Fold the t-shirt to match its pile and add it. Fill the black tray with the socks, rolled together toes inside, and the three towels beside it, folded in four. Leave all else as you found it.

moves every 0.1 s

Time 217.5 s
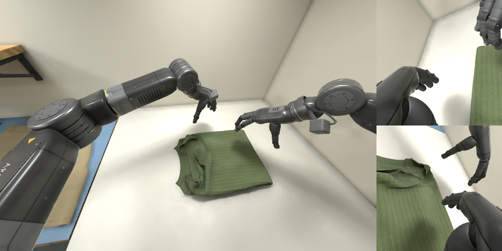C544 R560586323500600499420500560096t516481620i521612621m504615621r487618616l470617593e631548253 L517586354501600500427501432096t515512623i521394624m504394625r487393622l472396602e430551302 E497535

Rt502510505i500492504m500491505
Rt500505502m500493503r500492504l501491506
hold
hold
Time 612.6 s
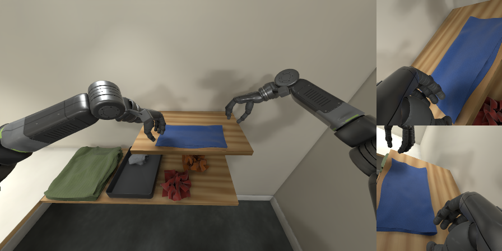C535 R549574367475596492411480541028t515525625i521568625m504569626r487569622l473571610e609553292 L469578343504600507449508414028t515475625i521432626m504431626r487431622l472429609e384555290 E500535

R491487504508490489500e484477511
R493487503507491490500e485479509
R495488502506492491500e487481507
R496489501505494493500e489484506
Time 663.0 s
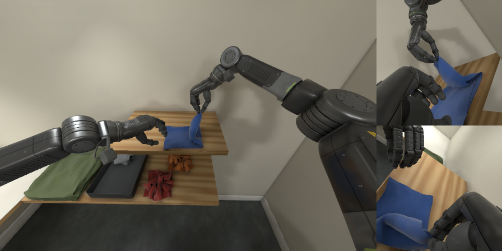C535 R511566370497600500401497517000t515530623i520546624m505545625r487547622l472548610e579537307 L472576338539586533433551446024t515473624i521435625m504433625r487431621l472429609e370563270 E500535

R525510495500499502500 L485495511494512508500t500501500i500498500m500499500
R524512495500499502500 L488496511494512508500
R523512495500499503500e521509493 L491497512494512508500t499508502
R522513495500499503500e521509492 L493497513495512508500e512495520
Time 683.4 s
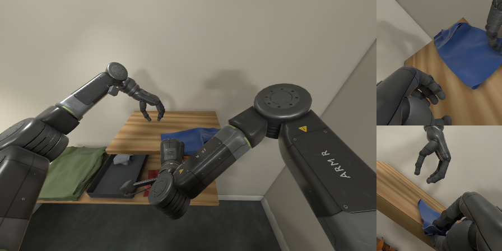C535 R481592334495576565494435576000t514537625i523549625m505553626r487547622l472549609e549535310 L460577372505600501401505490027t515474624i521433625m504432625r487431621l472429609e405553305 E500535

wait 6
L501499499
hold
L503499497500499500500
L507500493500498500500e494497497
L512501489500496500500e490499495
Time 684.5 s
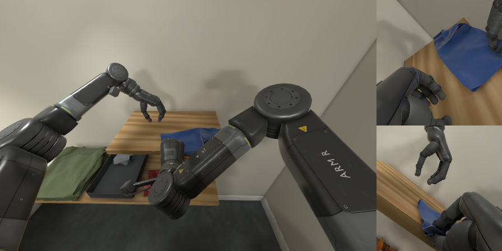C535 R481592334495576565494435576000t514537625i523549625m505553626r487547622l472549609e549535310 L461578371505600501401505489027t515474624i521433625m504432625r487431621l472429609e404553305 E500535

L516502485500495501500
L518504484500494501500
L519506484500494501500
L517507484500494500500
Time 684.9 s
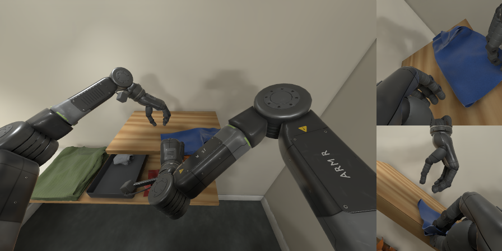C535 R481592334495576565494435576000t514537625i523549625m505553626r487547622l472549609e549535310 L468580365503600501402504481027t515474624i521433625m504432625r487431621l472429609e400553302 E500535

L517508484499494500500
L516509485499494501500
L518510484499494501500
L515511487500495501500
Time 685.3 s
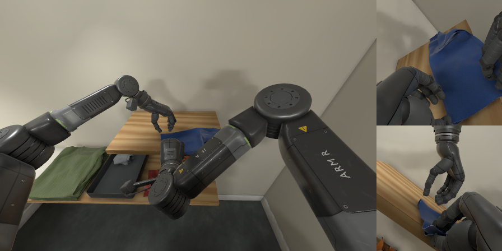C535 R481592334495576565494435576000t514537625i523549625m505553626r487547622l472549609e549535310 L473584360503600500404503473027t515474624i521433625m504432625r487431621l472429609e398555301 E500535

L510512491500496501500
L504511496
L502510498500499500500
L501506499
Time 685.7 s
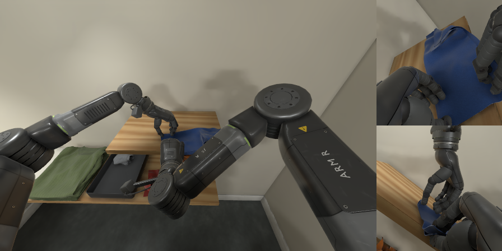C535 R481592334495576565494435576000t514537625i523549625m505553626r487547622l472549609e549535310 L476589358502600500405502470027t515474624i521433625m504432625r487431621l472429609e397557300 E500535

hold
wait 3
L501500499
L501501499
L501501499
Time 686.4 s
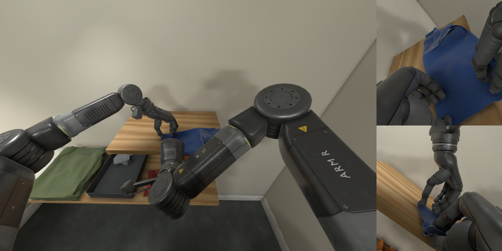C535 R481592334495576565494435576000t514537625i523549625m505553626r487547622l472549609e549535310 L475589358502600500405502470027t515474624i521433625m504432625r487431621l472429609e397558300 E500535

L501501499
hold
L501501499
hold
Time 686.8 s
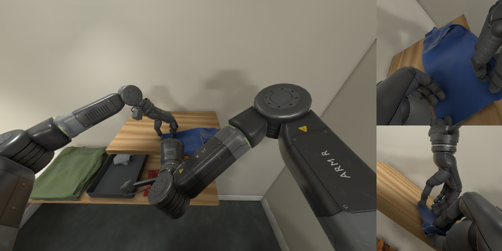C535 R481592334495576565494435576000t514537625i523549625m505553626r487547622l472549609e549535310 L475590358502600500405502470027t515474624i521433625m504432625r487431621l472429609e397558300 E500535

L501501499
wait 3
L502500499t500495500i500504500m500504500r500504500l500505500
L503501500500500499500
L504501500i500504500m500504500r500504500l500505500
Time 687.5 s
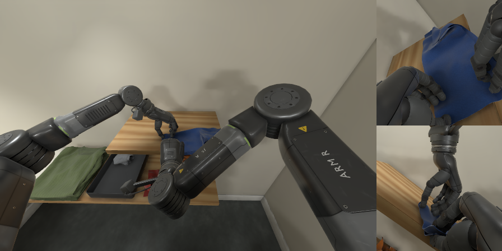C535 R481592334495576565494435576000t514537625i523549625m505553626r487547622l472549609e549535310 L476590358502600501405502470021t515471624i521436625m504435625r487434621l472433609e397558300 E500535

L504500500t500496500i500504500m500504500r500504500l500505500
L505500500i500504500m500504500r500504500l500505500
L505500500t500496500i500504500m500504500r500504500l500505500
L504501500t500496500i500504500m500505500r500504500l500505500
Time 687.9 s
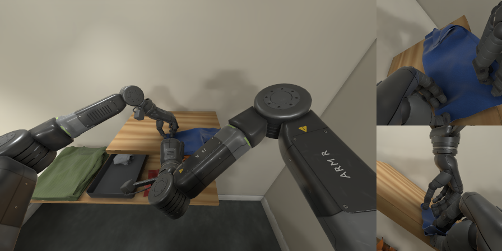C535 R481592334495576565494435576000t514537625i523549625m505553626r487547622l472549609e549535310 L477590358503600501405503470014t515469624i521440625m504440625r487439621l472439609e398558301 E500535

L504501501t500495500i500504500m500505500r500504500l500505500
L504501501t501495500i500504500m500505500r500504500l500505500
L504501501t501494500i500505500m500505500r500504500l500505500
L503500500t500493499i500505500m500506500r500504500l500505500
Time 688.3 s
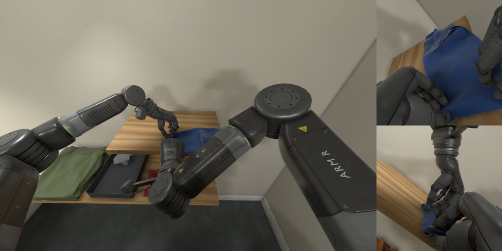C535 R481592334495576565494435576000t514537625i523549625m505553626r487547622l472549609e549535311 L478590359503600501405503470008t515467625i521444625m504444626r487443621l472444609e399558302 E500535

Lt500498499i500505500m500506499r500505500l501505500
Li500505499m500507499r500505500l501505500
L501500499i500505499m500507499r500505500
Lt500493498i500502499m501501499r500505500
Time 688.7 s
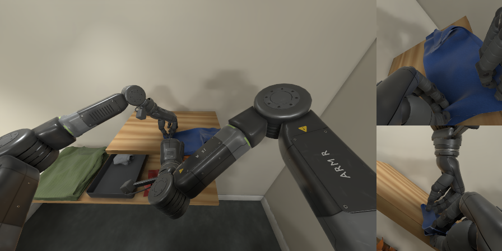C535 R481592334495576565494435576000t514537625i523549625m505553626r487547622l472549609e549535310 L478590359503600501405503470002t515467625i521450625m503450626r487450622l473451609e399558302 E500535

Lt501484496i499504498m501502498
Lt502477493i499508497m501503497
Lt502479492i499509496m500505497
hold
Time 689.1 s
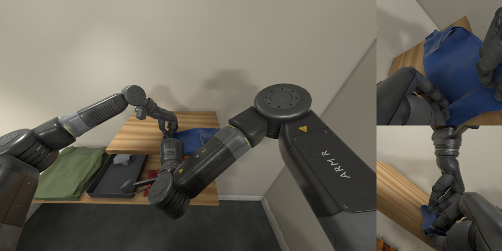C535 R481592334495576565494435576000t514537625i523549625m505553626r487547622l472549609e549535310 L478590359503600501405503470000t516463624i521449626m504448625r487453621l473451609e399558302 E500535

Lt501480493
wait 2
Li498511496
hold
Lm501507497
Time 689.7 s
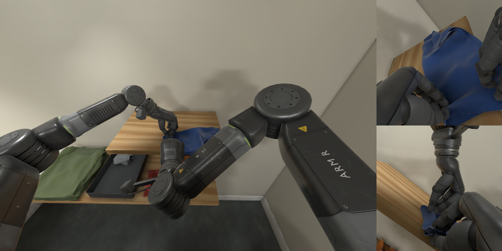C535 R481592334495576565494435576000t514537625i523549625m505553626r487547622l472549609e549535310 L478590359503600501405503470000t515462625i521448626m503448625r487453621l473451609e399558302 E500535

R501499500499499500500e501495499 L501496500501500499500
R501492501498498500500 L501490501501501498500
R500482502497497500500 L501482502501502497500t502480492
R500472502497496500500 L502473502502502496500i500512495
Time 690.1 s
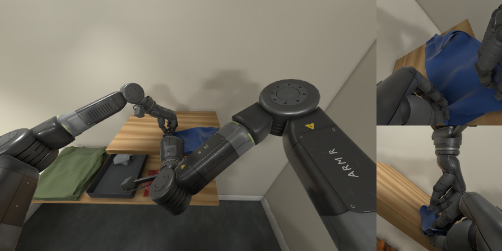C535 R481589335494578563492437577000t514537625i523549625m505553626r487547622l472549609e552532309 L478587359505600501404505471000t515462625i520448626m504449625r487453621l473451609e399558301 E500535

R501465503497494500500e523477492 L502468502502503495500
R501464504497493499500e526476490 L502466503502503494500
R501464504497493499500e526479490 L501465504501504494500
R501464505497493500500e526482489 L501465505501504495500
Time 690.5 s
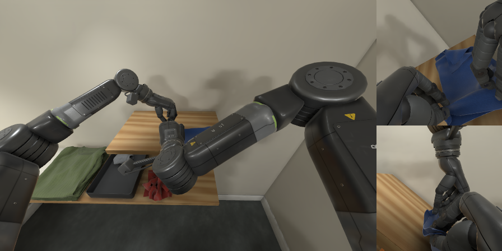C535 R480575336490580559484440579000t514537625i523549625m504553626r487547622l472549609e561523306 L479574361513599503404513475000t517461624i523449626m504451624r487453621l473451609e400554302 E500535

R501464505497492500500e526483489 L500465505502504495500
R501465505497492499500e523485488 L501466504502503495500
R501464504497492499500 L500466503501503495500
R501464502497493500500 L500466502501503495500
